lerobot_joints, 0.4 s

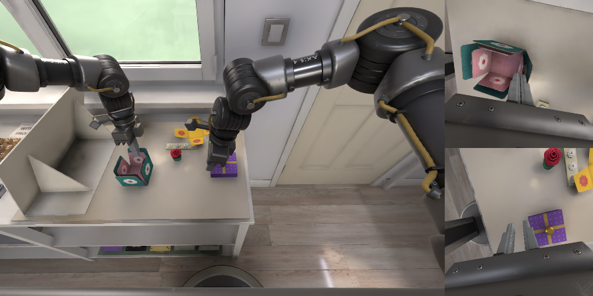R joints 102 6 -106 105 -57 5 101, 456 39 130, 1 28 -96, 100 0 1, 18. L joints 105 29 -130 84 -66 26 54, 542 314 79, -21 0 -98, 98 2 -21, 0. Torso joints 690. Base. Head 0 50. Camera 127 0 601, 64 0 -77, 0 -100 0
{"right_j1.pos": 102.4, "right_j2.pos": 5.6, "right_j3.pos": -106.0, "right_j4.pos": 105.2, "right_j5.pos": -56.6, "right_j6.pos": 4.9, "right_j7.pos": 101.2, "right_grip.pos": 16, "left_j1.pos": 104.7, "left_j2.pos": 28.6, "left_j3.pos": -129.7, "left_j4.pos": 83.6, "left_j5.pos": -66.2, "left_j6.pos": 25.9, "left_j7.pos": 53.7, "left_grip.pos": 0, "t1.pos": 689.9, "forward.pos": 0.0, "left.pos": 0.0, "turn_left.pos": 0.0, "pan.pos": 0.1, "tilt.pos": 50.1}

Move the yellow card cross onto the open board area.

{"right_j1.pos": 102.5, "right_j2.pos": 5.6, "right_j3.pos": -106.0, "right_j4.pos": 105.2, "right_j5.pos": -56.6, "right_j6.pos": 4.9, "right_j7.pos": 101.2, "right_grip.pos": 16, "left_j1.pos": 104.9, "left_j2.pos": 28.6, "left_j3.pos": -129.6, "left_j4.pos": 83.6, "left_j5.pos": -66.4, "left_j6.pos": 26.0, "left_j7.pos": 53.6, "left_grip.pos": 11, "t1.pos": 689.9, "forward.pos": 0.0, "left.pos": 0.0, "turn_left.pos": 0.0, "pan.pos": 0.0, "tilt.pos": 50.1}
